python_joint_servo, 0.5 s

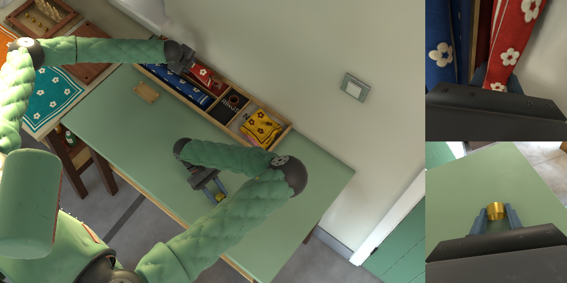R joints 86 13 -130 101 86 -106 9, 595 -121 24, -11 -82 -56, -99 12 1, 39. L joints 69 45 -89 81 55 -52 -41, 956 326 33, 47 -1 -88, 88 0 47, 40. Torso joints 736. Base. Camera 16 -562 1809, 36 30 -88, 64 -77 0
right.servo_j([1.509, 0.225, -2.273, 1.765, 1.501, -1.852, 0.164])
right.gripper.move(0.039)
left.servo_j([1.196, 0.777, -1.558, 1.420, 0.957, -0.914, -0.722])
left.gripper.move(0.040)
torso.move(0.736)
base.move(0.000, 0.000, 0.000)

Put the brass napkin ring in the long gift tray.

right.servo_j([1.572, 0.284, -2.229, 1.853, 1.493, -1.783, 0.154])
right.gripper.move(0.034)
left.servo_j([1.199, 0.779, -1.557, 1.424, 0.958, -0.917, -0.722])
torso.move(0.733)
